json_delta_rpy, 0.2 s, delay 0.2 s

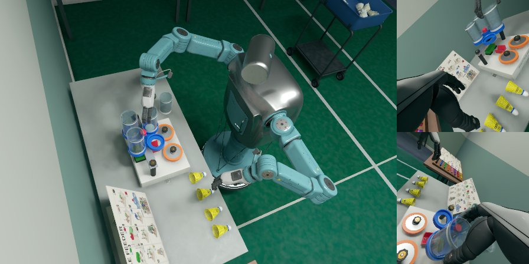R 622 -45 340, 0 0 -100, 49 87 0, 85, tips 15 -3 124, 21 97 125, 4 97 125. L 438 369 301, 0 0 -100, -97 26 0, 71, tips 15 -4 125, 21 -90 126, 4 -90 125. Base. Camera 821 619 1330, -31 -43 -85, -91 40 13

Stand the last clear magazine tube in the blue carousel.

{"right": {"position": {"x": -6.9, "y": -8.8, "z": 27.7}, "rotation": {"roll": 0.0, "pitch": 0.1, "yaw": -1.0}}}
